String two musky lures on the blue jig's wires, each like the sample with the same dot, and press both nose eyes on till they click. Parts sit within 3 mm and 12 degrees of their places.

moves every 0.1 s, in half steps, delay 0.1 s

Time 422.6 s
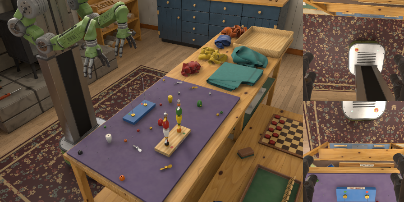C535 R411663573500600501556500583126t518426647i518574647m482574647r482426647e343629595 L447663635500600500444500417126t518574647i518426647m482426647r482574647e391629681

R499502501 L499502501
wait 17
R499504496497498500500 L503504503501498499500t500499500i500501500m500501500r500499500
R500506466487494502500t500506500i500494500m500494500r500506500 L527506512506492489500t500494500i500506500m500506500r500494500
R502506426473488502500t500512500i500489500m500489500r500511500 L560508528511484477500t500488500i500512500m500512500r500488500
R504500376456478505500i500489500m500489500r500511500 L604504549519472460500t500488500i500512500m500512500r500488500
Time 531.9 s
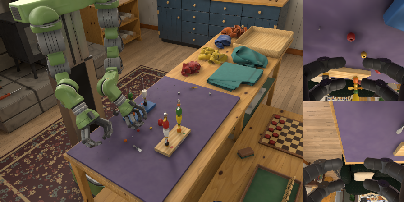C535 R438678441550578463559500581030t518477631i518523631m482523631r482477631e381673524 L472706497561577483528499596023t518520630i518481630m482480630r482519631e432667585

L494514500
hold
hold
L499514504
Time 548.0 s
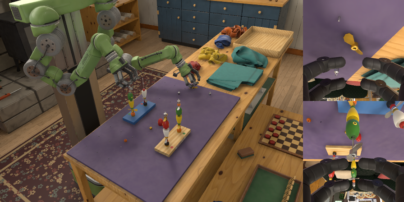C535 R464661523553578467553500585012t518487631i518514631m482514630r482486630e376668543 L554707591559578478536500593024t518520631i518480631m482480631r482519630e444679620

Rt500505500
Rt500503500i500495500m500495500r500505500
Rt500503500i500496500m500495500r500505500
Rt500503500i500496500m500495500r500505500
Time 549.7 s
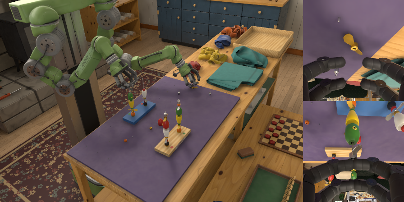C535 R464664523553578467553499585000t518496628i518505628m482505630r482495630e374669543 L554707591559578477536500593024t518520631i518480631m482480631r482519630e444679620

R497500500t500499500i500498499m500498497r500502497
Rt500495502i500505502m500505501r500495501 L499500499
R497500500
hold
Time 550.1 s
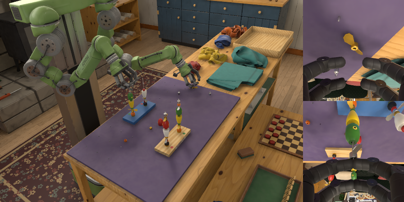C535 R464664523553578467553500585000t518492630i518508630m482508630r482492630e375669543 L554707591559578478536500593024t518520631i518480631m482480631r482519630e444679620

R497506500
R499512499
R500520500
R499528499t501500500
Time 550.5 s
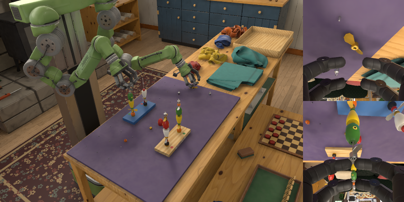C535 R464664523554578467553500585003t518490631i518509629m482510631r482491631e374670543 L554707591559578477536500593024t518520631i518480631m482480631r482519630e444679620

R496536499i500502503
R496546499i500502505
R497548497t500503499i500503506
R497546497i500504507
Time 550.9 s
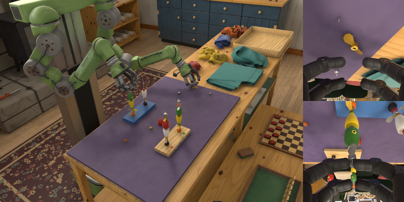C535 R464669523554578467553499585004t519488631i518508626m482510631r482490631e372672543 L554707591559578477536500593024t518520631i518480631m482480631r482519630e444679620

R497536497i500504508
R497530497t500504499i500505509
R497524497t500504498i500505510
R496512499t500505498i500506511
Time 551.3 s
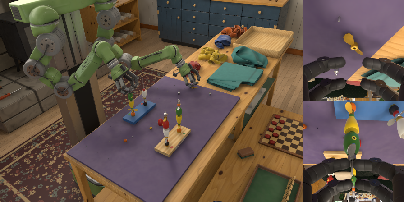C535 R464670523554578467553499585003t519488632i518508626m482510631r482490631e371672543 L554707591559578477536500593024t518520631i518480631m482480631r482519630e444679620

R496500499t500505497i500507511
R497492497t500505497
R500490497t500505497i500507508
Rt500500499
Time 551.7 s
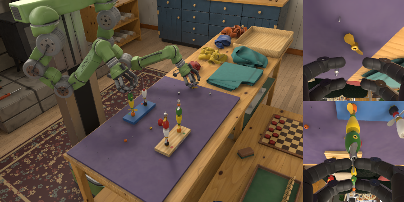C535 R463668523553578467553500585004t519493629i518513636m482510631r482490631e372671543 L554707591559578478536500593024t518520631i518480631m482480631r482519630e444679620

R500498500t500498501i500499498
Ri500496494
Rt500498501i500496493
hold
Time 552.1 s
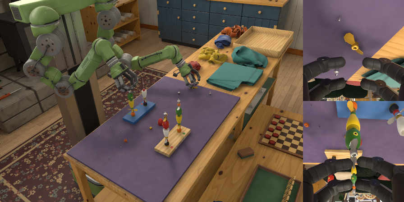C535 R464667523553578467553500585004t519491630i518511633m482510631r482490631e372671543 L554707591559578477536500593024t518520631i518480631m482480631r482519630e444679620

Ri500499498
R500510500
R500516500
R500522500
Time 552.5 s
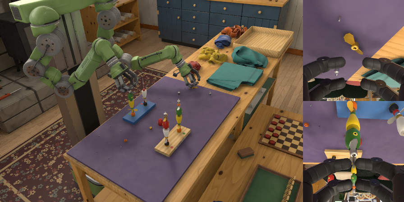C535 R464668523553578467553500585004t519490631i518510631m482510631r482490631e372671543 L554707591559578478536500593024t518520631i518480631m482480631r482519630e444679620

R497524500
R496530499t500501500
R494534497i500501503
R496534496
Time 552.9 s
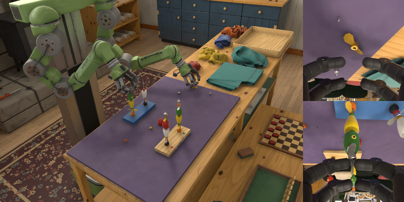C535 R464670523554577467553499585004t518489631i518508626m482510631r482490631e371672543 L554707591559578477536500593024t518520631i518480631m482480631r482519630e444679620

R494530497t500503499i500502506
R494520497i500503508
R493506499t500503498i500503504m500497498r500503498
R494494500t500505497i500499502m500493496r500507496
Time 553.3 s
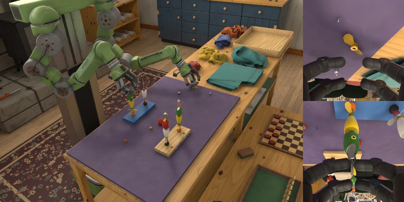C535 R464670523553578467553499585004t518489631i518509627m482510631r482490631e372671543 L554707591559578477536500593024t518520631i518480631m482480631r482519630e444679620

R497486500t500506496i500496499m500491495r500509495
R497486500t500505497i500496498m500494497r500506497
Rt500498501i500501502m500503502r500497502
Rt500497502i500501503
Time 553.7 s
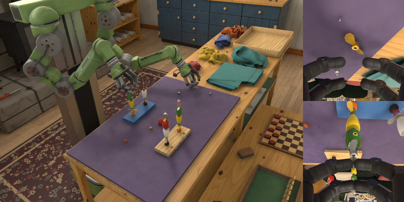C535 R464668523553578467553500585000t518492629i518509629m482506629r482494629e372671543 L554707591559578477536500593024t518520631i518480631m482480631r482519630e444679620

Rt500497502i500502503r500497502
R496500502t500496501i500503502m500504501r500496501 L497504500
R489488506t500492500i500508500m500509500r500491500 L499514501
R481474512t500487501i500513499m500514500r500486500 L497526503t500496500i500503500m500503500r500497500
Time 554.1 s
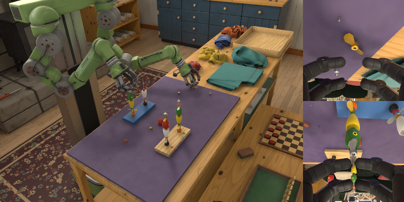C535 R463667523553578467553500585007t518488631i518511632m482510631r482490631e372670543 L554707591559578478536500593024t518520631i518480631m482480631r482519630e444679620

R475462515t500486501i500514499m500515500r500485500 L497530503t500494500i500505500m500505500r500495500
R477456514e513476501 L496530502
R496466504500492500500i500506500 L496520502t500496500i500505500m500505500r500495500
R522484491500484500500t500499499 Lt500497500i500505500m500505500r500495500
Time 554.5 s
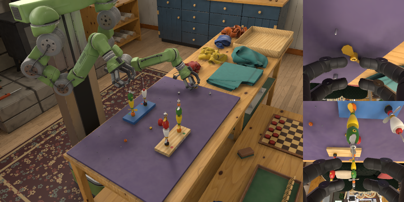C535 R460658526554578468551500586036t518473632i518525631m482525631r482475631e373667543 L554713591559578477536500593013t518514631i518485631m482485631r482514630e443680620

R554506474500476500500 L499504501i500505500m500505500r500495500
R579522461500470500500 Lt500497500i500505500m500505500r500495500
R590546458500464500500 L500504500t500501500i500500499m500505500r500495500
R590568463500456500500 Li500499500m500505500r500495500
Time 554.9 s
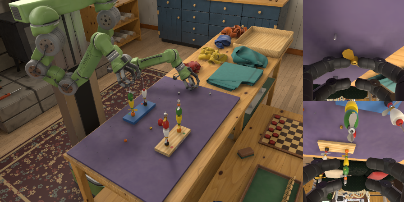C535 R472660520558578478536500593037t518474631i518526631m482526631r482474631e384668541 L554713592559578477536500593008t518512631i518488631m482490631r482509630e443680620

R581590474501452499500 Lm500505500r500495500
R570602480500452497500 Lt500499500i500503499m500501499r500499499
R560608485500450497500
R555610485500448497500 Lt500498500i500504499m500501498r500499498
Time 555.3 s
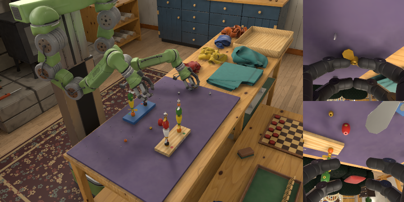C535 R489678515562578498503500600037t518474631i518526631m482526631r482474631e390674537 L554713591559578478536500593009t518513630i518488630m482493631r482507631e443680620

R546606482500448497500
R539598481501452499500
R528576485500462500500
R517550491499476499500
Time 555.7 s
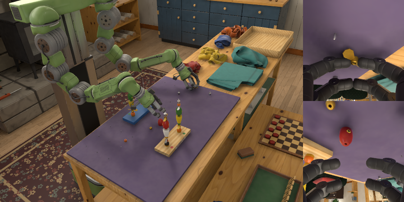C535 R499700512558578523465499594037t518474631i518526631m482526631r482474631e397676531 L554713592559578478536500593008t518513630i518489630m482493630r482507630e443680620

R506528497499488499500
hold
hold
hold
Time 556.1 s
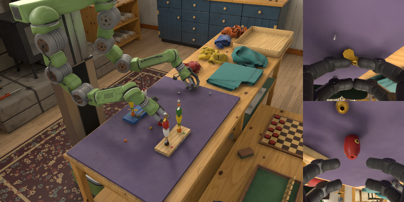C535 R500703512557578525460500592037t518474631i518526631m482526631r482474631e398677530 L554713592559578478536500593008t518513630i518489630m482493630r482507630e443680620

R500512500
R501522499
R500530497
R499532499t500505500i500497500m500497500r500503500
